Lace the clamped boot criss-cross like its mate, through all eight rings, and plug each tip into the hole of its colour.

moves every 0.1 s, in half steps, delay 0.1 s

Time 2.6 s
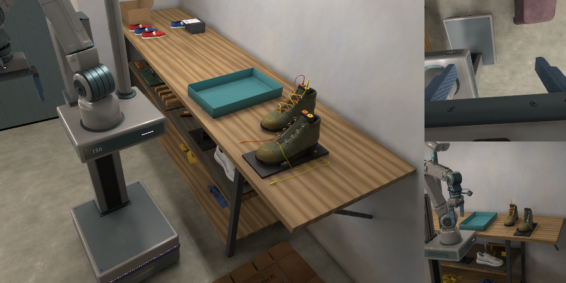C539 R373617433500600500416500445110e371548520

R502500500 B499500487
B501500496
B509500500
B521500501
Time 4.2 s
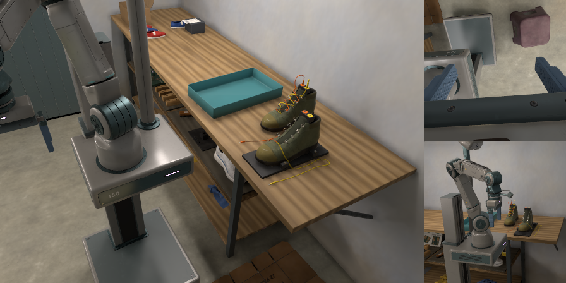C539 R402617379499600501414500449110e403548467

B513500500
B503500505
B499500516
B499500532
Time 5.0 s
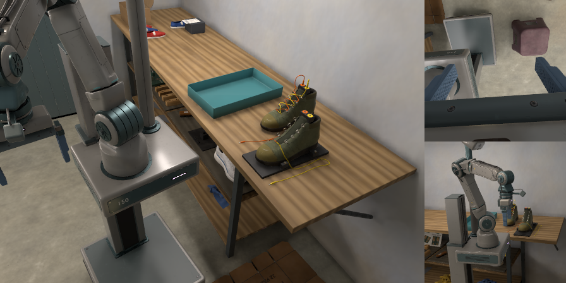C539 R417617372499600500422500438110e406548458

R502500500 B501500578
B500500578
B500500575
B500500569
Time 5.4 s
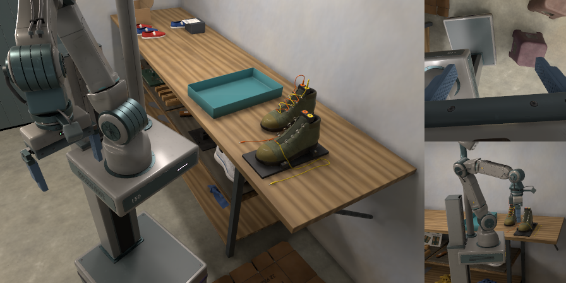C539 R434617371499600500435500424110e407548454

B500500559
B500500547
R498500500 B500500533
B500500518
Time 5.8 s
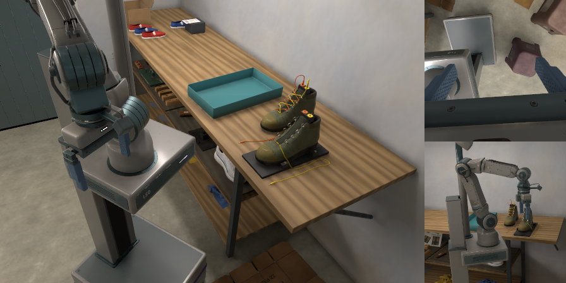C539 R449617374499600500449500414110e408548450

hold
R498500499
hold
hold
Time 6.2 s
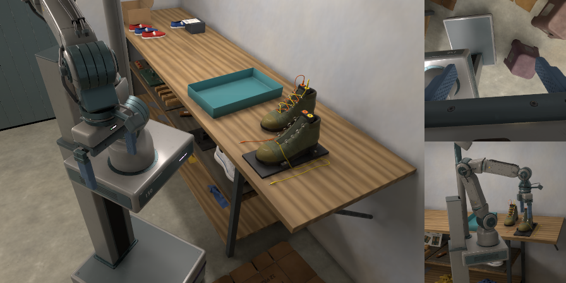C539 R451617374499600500452500412110e408548450

hold
R514504521500496500460
R530510546500492500460
R551518580500486500460
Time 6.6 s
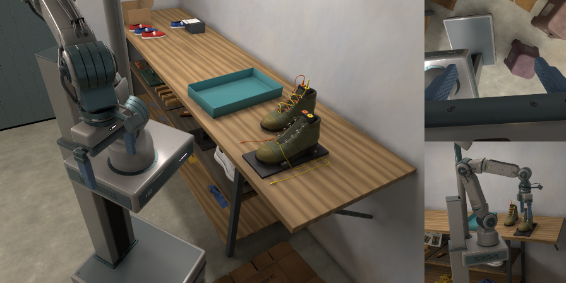C539 R452618375499600500453500412093e407548450

R568526605500482500479
R577528619500478500500
R580528622502478500500e477510500
R582530622502476500500
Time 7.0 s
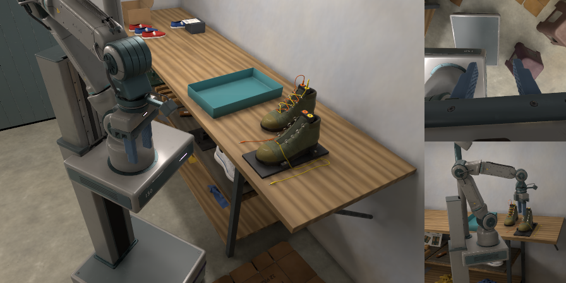C539 R467623398499600499466499406049e400551454

R582530622502476500500
R581530624502478500500
R581530624502478500500
R581530624501478498500
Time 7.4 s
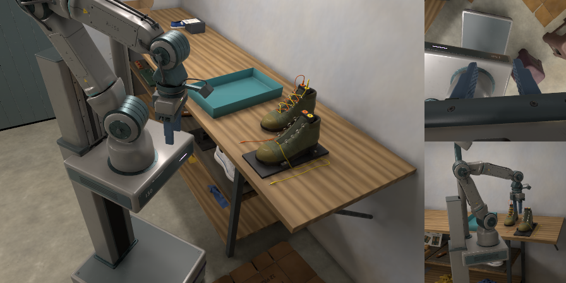C539 R481628420499600499479499402049e402550452

R583530623501478498500
R583530623502478500500
R583528623504476499500
R581530624504476499500
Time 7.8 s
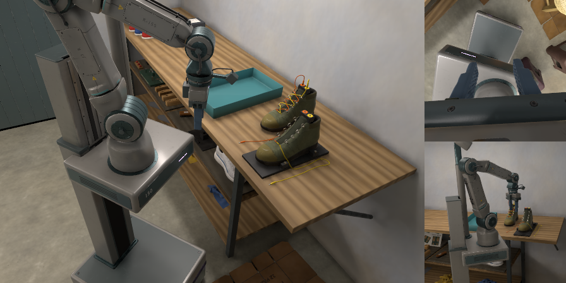C539 R497634444499600499494498400049e415545450

R581528624502476500500
R583530625502478500500
R583530625503478497500
R581528624503478497500
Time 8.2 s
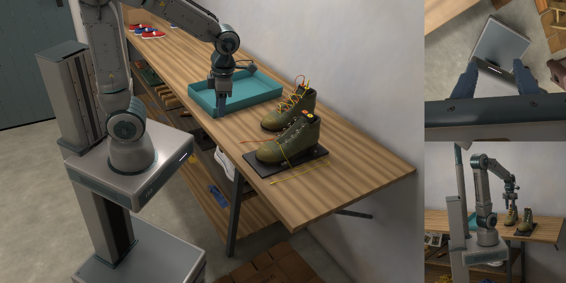C539 R516641473499600499513499401049e444542453

R581528624502476500500
R583530623502478500500
R582530620502478500500e612532550
R567522601502482500500
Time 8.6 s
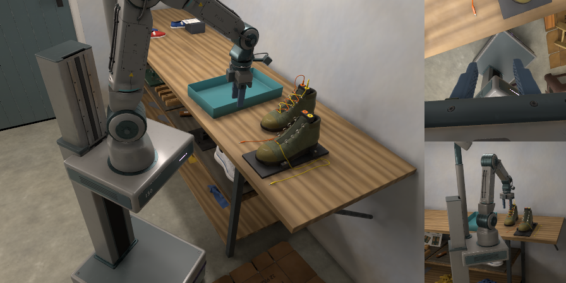C539 R530646494499600499526499404049e462545458

R550516574501486498500
R529510540
hold
hold
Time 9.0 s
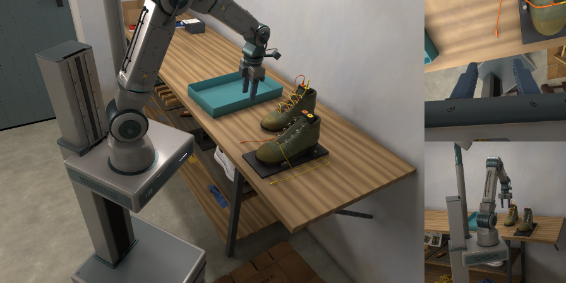C539 R540650510500600499536500407049e476550466

hold
R516502500
R529506501
R525506500
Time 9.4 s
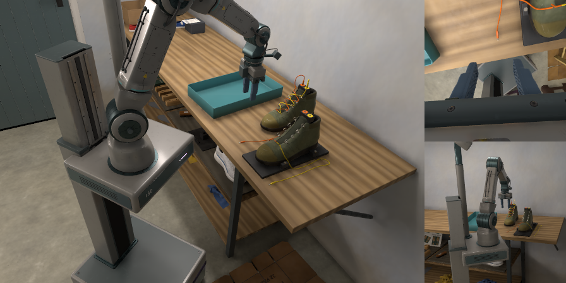C539 R542650510500600500536500407049e478551467

R508502500500502500500
hold
hold
hold
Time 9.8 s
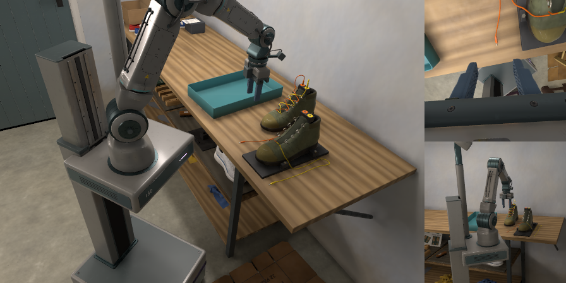C539 R544651511500600500535500406049e479552467

R500506500
R500516498e500516500
R500530500e500532500
R500540500e500544500
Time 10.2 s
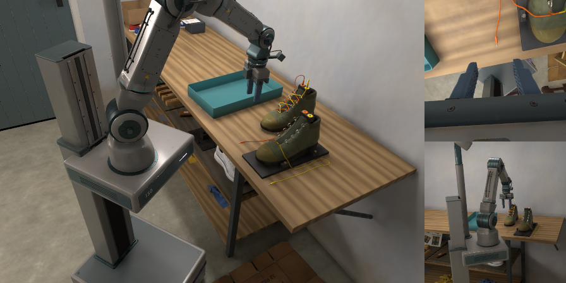C539 R544653510500600500535500406049e479555467

R500548500e502546501
R500554498e504546501
R500550500e502544501
R500544500e500544502
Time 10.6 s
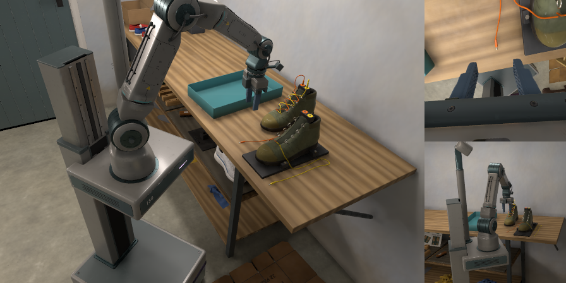C539 R544664510500600500535500406049e480564467

R500542500e500544500
R500544500e500544500
R500544498e500544500
R500542500e500544500
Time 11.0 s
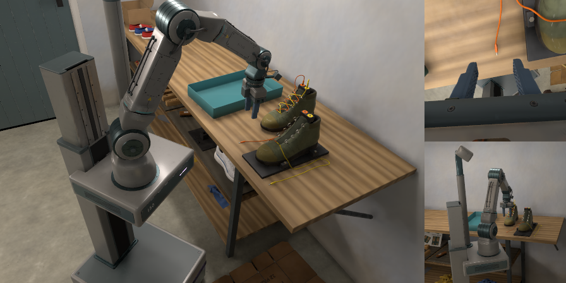C539 R544672510500600500535500406049e480571467

R500540500e500544500
R500542500e500544500
R500546500e500544500
R500544498e500544500
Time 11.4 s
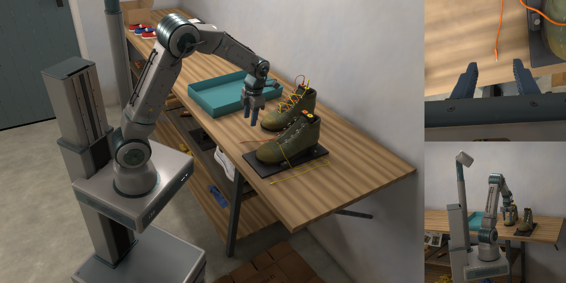C539 R544681511500600500535500406049e480580467

R500542498e500544500
R500542500e500544500
R500542500e500544500
R500540500e500544500
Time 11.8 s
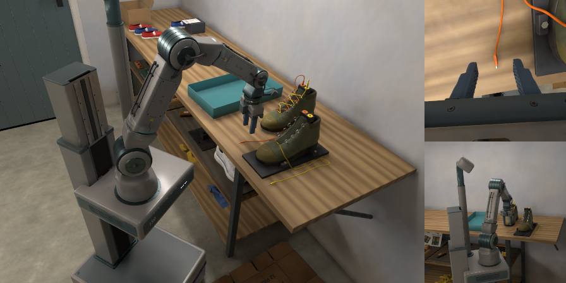C539 R544690510500600500535500406049e480589467

R500532500e496542499
R500522500e496532499
hold
hold
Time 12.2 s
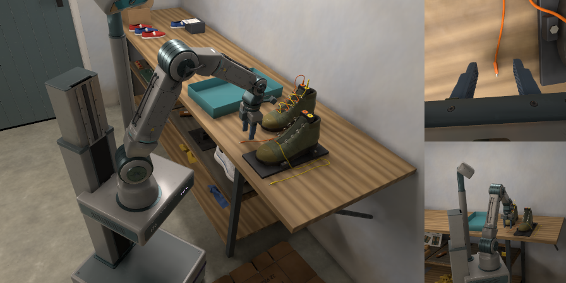C539 R544697511500600500535500406049e479597467

hold
hold
hold
R498508500500498500473
R496516499500496500500
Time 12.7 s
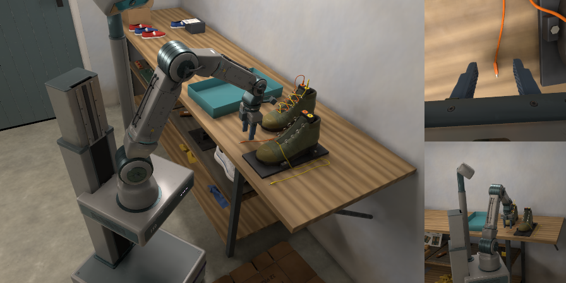C539 R544697510500600500535500406049e479597467

R494526500500492500500
R494530500500492502500
R496530501500494502500
R498524500500496500500
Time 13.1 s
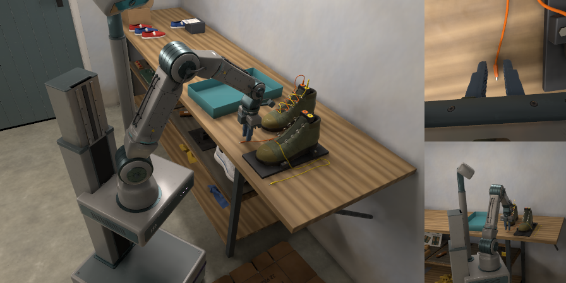C539 R543701510500600500539500408022e480598468

R498516500
R498512500
hold
R500502500
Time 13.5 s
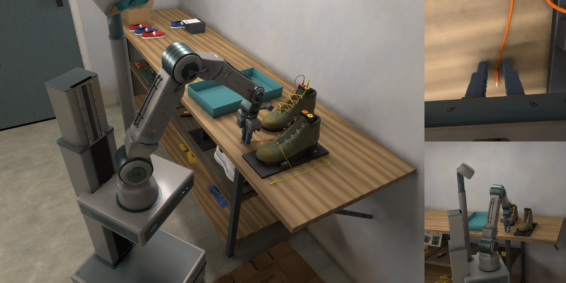C539 R543705511500600500541500409022e482599468

hold
hold
R500504500
R500506500
R500508500
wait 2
R500506500
R500504500502500501478
hold
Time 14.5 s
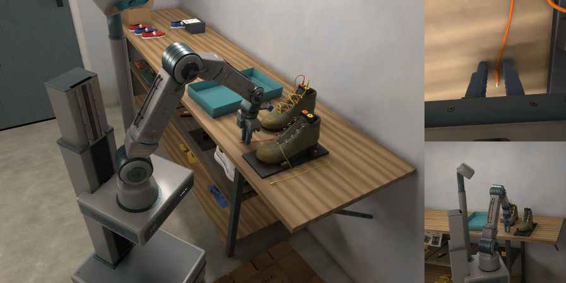C539 R543705511500600499541499409022e482599468

hold
R499504502500500500500
hold
hold
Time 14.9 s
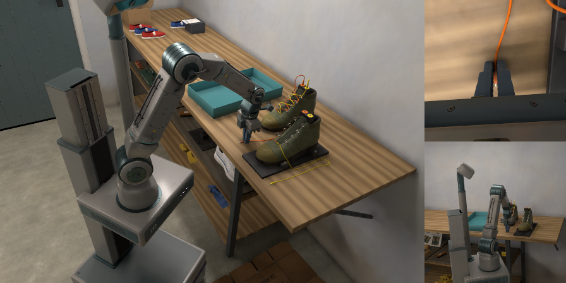C539 R543705510500600500541500409006e482599468

hold
R501490498500494500500
R504470493502488500500
R511442485501474498500
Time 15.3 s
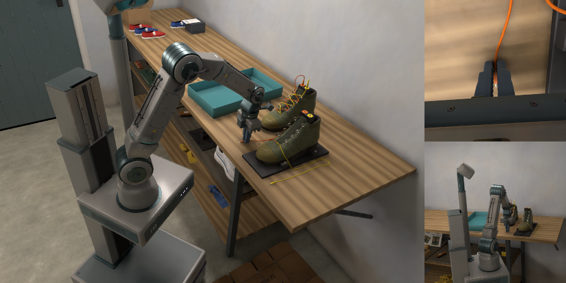C539 R543704510500600500543500410006e482599468

R515422478503462495500
R523414476504444491500
R526414473507432486500
R530418472508426482500
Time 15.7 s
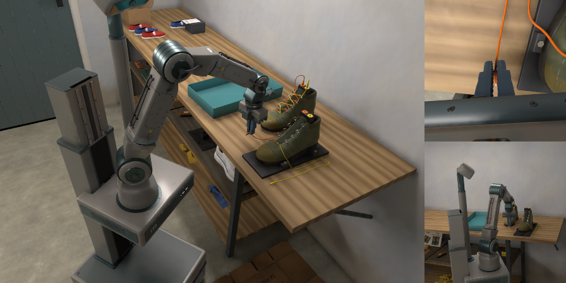C539 R547688506504600503569499428006e476596463

R530426474509424479500
R531442476511422477500
R530458474512422474500
R530476472515424471500
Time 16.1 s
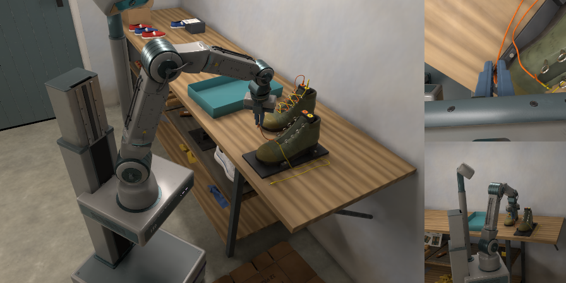C539 R553675501514598515596490473006e469592456

R530490474517426469500
R532496473518426466500
R530498474519428468500
R524498480516440473500
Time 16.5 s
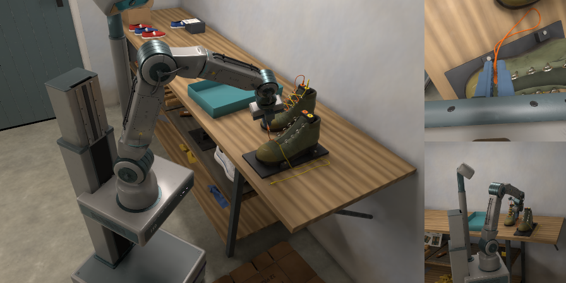C539 R559672495521591536593470522006e467592451

R517500485512456481500
R509500494505476488500
hold
hold
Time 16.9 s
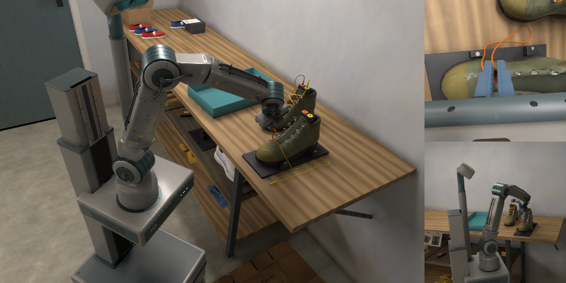C539 R563672493520585548580458542006e470593446

hold
R503502497
R509506494
R516512490
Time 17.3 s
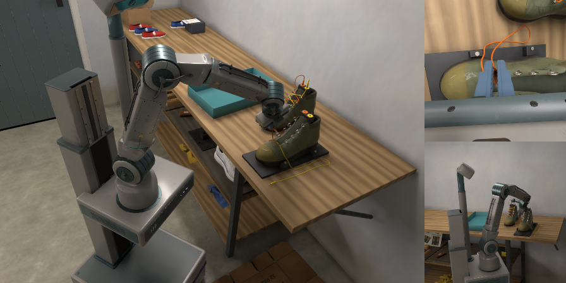C539 R563672493520586548580458542006e470593446

R521516486
R525518483
R525518483
R521514486
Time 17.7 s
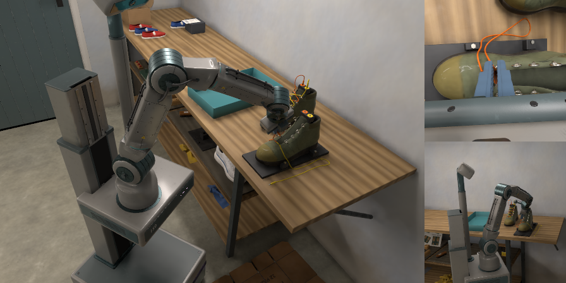C539 R567676490520586548580458543006e474594444

R515510492
R507506496
hold
hold
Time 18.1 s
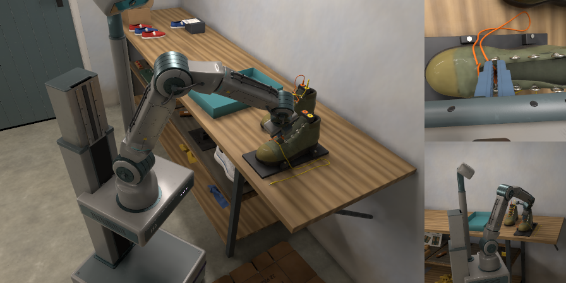C539 R570678488520586548580458542006e478596443

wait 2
R501502498493504496500
R504504493486508493500
R508508492479510491500
R511510487479512489500
